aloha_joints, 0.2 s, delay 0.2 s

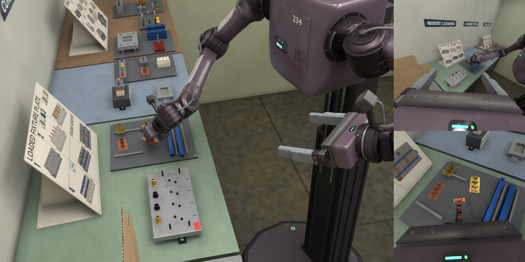R joints 22 40 -59 94 26 -98 -86, 483 -317 41, 22 -65 -73, -95 -32 0, 9. L joints 61 130 -71 119 1 71 -94, 354 369 458, 43 -86 -29, -89 -45 3, 110. Torso joints 886. Base. Camera 781 919 991, -29 -74 -60, -91 41 -7
[1.065, 2.269, -1.243, 2.073, 0.020, 1.233, -1.649, 1.00, 0.390, 0.696, -1.024, 1.641, 0.456, -1.705, -1.495, 0.08, 0.886, 0.000, 0.000, 0.000]

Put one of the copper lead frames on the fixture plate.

[1.064, 2.268, -1.242, 2.072, 0.020, 1.233, -1.648, 1.00, 0.532, 0.679, -1.176, 1.778, 0.413, -1.787, -1.523, 0.00, 0.885, 0.000, 0.000, 0.000]
